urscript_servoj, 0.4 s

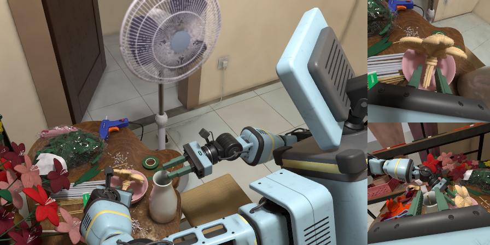R joints 95 -16 -72 77 -121 23 -11, 448 370 217, 7 99 -11, 100 -7 0, 30. L joints 102 85 -86 89 -39 37 -76, 556 487 56, 54 -51 -67, -69 -72 0, 32. Torso joints 167. Camera -133 671 1011, 64 -38 -67, -48 -88 4
servoj([1.6549, -0.2875, -1.2506, 1.3487, -2.1042, 0.3952, -0.1931]) # right
rq_move(186) # right
servoj([1.7883, 1.4886, -1.5023, 1.5474, -0.6843, 0.6422, -1.3200]) # left
rq_move(181) # left
set_torso([0.167])

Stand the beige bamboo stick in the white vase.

servoj([1.6429, -0.2600, -1.2382, 1.3970, -2.1279, 0.4172, -0.1730]) # right
servoj([1.7969, 1.5175, -1.4909, 1.5654, -0.6928, 0.6628, -1.3064]) # left
